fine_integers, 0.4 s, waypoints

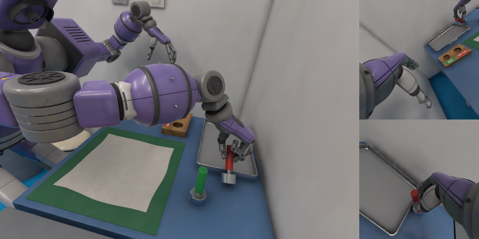R 734 27 75, 0 0 -100, 99 17 0, 15, tips 15 31 124, 24 62 126, 6 60 124, -10 42 56. L 376 444 223, 0 0 -100, -100 0 0, 96, tips 15 12 123, 21 -106 124, 4 -106 125, -13 -107 122. Base. Camera 661 -401 397, -17 86 -48, 97 24 9
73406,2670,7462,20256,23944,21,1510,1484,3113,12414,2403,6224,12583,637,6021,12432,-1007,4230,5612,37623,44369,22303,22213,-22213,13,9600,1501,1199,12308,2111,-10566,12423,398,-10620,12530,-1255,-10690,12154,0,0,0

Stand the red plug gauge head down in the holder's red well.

74001,241,7962,20260,23942,-8,10,1608,4287,12053,2278,5531,12384,638,5839,12438,-1005,4234,5603,37617,44343,22312,22211,-22215,10,9600,1501,1198,12308,2111,-10566,12423,398,-10620,12530,-1255,-10690,12154,-9,-11,-1
